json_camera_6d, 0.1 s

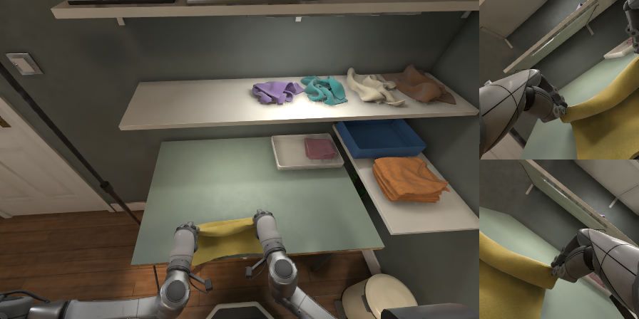R 64 226 760, -10 10 99, -14 -99 9, 0, tips 17 40 135, 25 54 136, 6 56 135, -11 51 131. L -158 258 733, -1 9 100, 4 100 -9, 0, tips 17 -43 134, 25 -53 135, 7 -56 137, -11 -52 131. Base. Camera 1622, 0 -65 -76
{"right": {"position": [0.064, 0.226, 0.760], "rotation": [-0.986, 0.128, -0.108, -0.137, -0.987, 0.086], "gripper": 0.000, "thumb": [0.017, 0.040, 0.135], "index": [0.025, 0.054, 0.136], "middle": [0.006, 0.056, 0.135], "ring": [-0.011, 0.051, 0.131]}, "left": {"position": [-0.158, 0.258, 0.733], "rotation": [0.999, -0.034, 0.012, 0.035, 0.995, -0.092], "gripper": 0.000, "thumb": [0.017, -0.043, 0.134], "index": [0.025, -0.053, 0.135], "middle": [0.007, -0.056, 0.137], "ring": [-0.011, -0.052, 0.131]}, "base": [0.000, 0.000, 0.000]}

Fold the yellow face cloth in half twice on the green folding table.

{"right": {"position": [0.065, 0.249, 0.756], "rotation": [-0.983, 0.135, -0.127, -0.135, -0.991, -0.004], "gripper": 0.000, "thumb": [0.019, 0.054, 0.130], "index": [0.023, 0.046, 0.133], "middle": [0.006, 0.052, 0.133], "ring": [-0.011, 0.051, 0.131]}, "left": {"position": [-0.155, 0.281, 0.729], "rotation": [1.000, -0.024, 0.010, 0.024, 1.000, -0.005], "gripper": 0.000, "thumb": [0.018, -0.054, 0.131], "index": [0.024, -0.048, 0.133], "middle": [0.006, -0.049, 0.134], "ring": [-0.011, -0.052, 0.131]}, "base": [0.000, 0.000, 0.000]}
